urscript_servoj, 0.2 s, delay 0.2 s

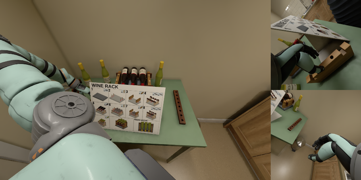R joints 47 103 -27 140 109 -70 59, 344 -256 352, 0 0 -100, 92 38 0, 26, tips 12 20 105, 20 59 105, 6 59 105. L joints 61 119 -125 95 -15 55 32, 164 564 122, 0 0 -100, -63 77 0, 36, tips 13 -15 104, 20 -63 105, 5 -64 105. Torso joints 369. Base. Head 42 46. Camera 63 55 640, 50 46 -73, 67 -75 -2
servoj([0.8126, 1.8047, -0.4672, 2.4488, 1.9098, -1.2236, 1.0271]) # right
rq_move(173) # right
set_thumb([0.012, 0.020, 0.105]) # right
set_index([0.020, 0.059, 0.105]) # right
set_middle([0.006, 0.059, 0.105]) # right
servoj([1.0602, 2.0710, -2.1782, 1.6601, -0.2537, 0.9630, 0.5633]) # left
rq_move(140) # left
set_thumb([0.013, -0.015, 0.104]) # left
set_index([0.020, -0.063, 0.105]) # left
set_middle([0.005, -0.064, 0.105]) # left
set_torso([0.369])
set_base([0.000, 0.000, 0.0000])
set_head([0.7278, 0.7996])

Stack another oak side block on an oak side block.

servoj([0.8142, 1.8015, -0.4678, 2.4482, 1.9097, -1.2274, 1.0292]) # right
rq_move(172) # right
set_thumb([0.013, 0.020, 0.105]) # right
set_middle([0.005, 0.059, 0.105]) # right
servoj([1.0523, 2.0037, -2.2438, 1.6202, -0.1433, 0.9524, 0.4619]) # left
set_base([0.000, 0.000, 0.0001])
set_head([0.7268, 0.7996])
